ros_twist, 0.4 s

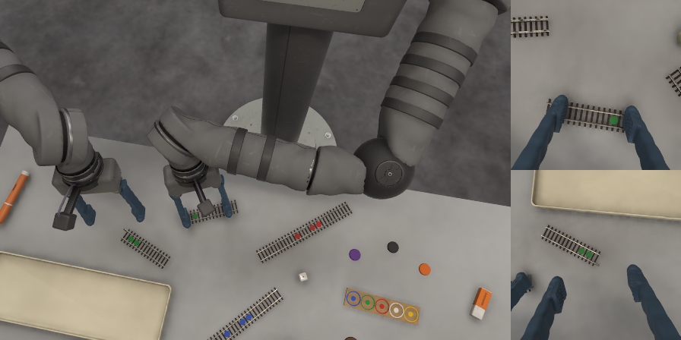R 472 -317 78, 28 7 -96, 22 -97 0, 84. L 435 -143 20, 34 15 -93, 39 -92 0, 76. Camera 561 -25 838, -28 -3 -96, -15 99 1

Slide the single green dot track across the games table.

right_twist: {linear: {x: 0.052, y: 0.060, z: -0.022}, angular: {x: 0.01, y: -0.02, z: -0.68}}
right_gripper: {position: 0.084}
left_twist: {linear: {x: -0.088, y: 0.018, z: 0.000}, angular: {x: 0.00, y: 0.00, z: 0.61}}
left_gripper: {position: 0.076}
